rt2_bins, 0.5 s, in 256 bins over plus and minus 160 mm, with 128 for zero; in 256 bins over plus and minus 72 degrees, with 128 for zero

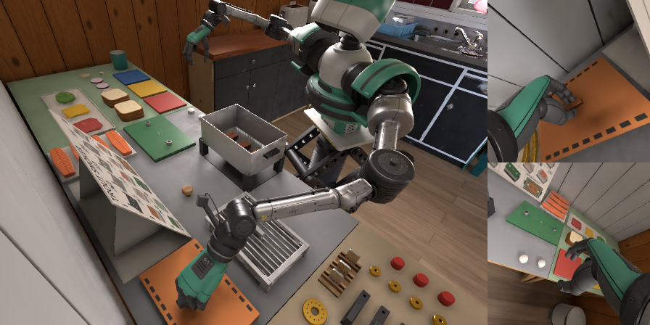R 486 -399 233, 0 0 -100, 96 27 0, 54, tips 15 12 124, 24 81 126, 6 81 125, -10 40 66, -22 40 59. L 655 480 39, -1 0 -100, -91 -42 1, 11, tips 15 -34 124, 24 -59 126, 6 -60 125, -10 -40 66, -21 -39 60. Base. Camera 670 735 638, -27 -71 -65, -95 30 7

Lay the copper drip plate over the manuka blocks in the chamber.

0 128 128 128 128 128 128 112 128 128 128 128 128 128 128 128 128 128 128 128 128 128 128 128 128 144 128 128 128 255 129 118 124 126 137 126 127 136 125 128 128 124 129 127 124 128 128 128
